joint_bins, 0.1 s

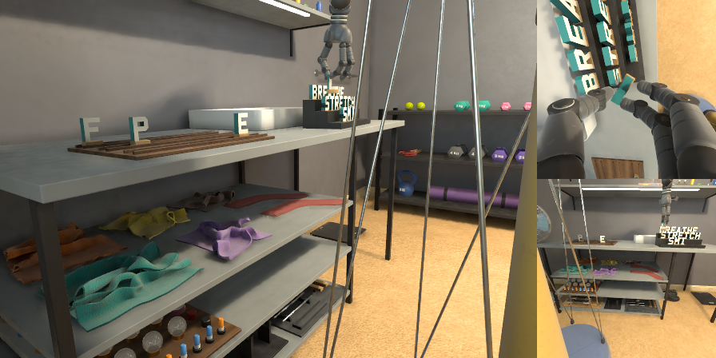R joints 118 71 -146 113 -56 -13 -48, 615 -588 1005, 14 -11 -98, -99 8 -15, 22, tips 0 -32 176, 15 26 178, -15 0 172. Torso joints 911. Base. Camera -118 645 906, 64 -74 -21, -76 -65 -2

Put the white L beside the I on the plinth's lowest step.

122 139 140 120 125 131 96 13 128 128 128 128 128 128 128 128 128 126 128 128 128
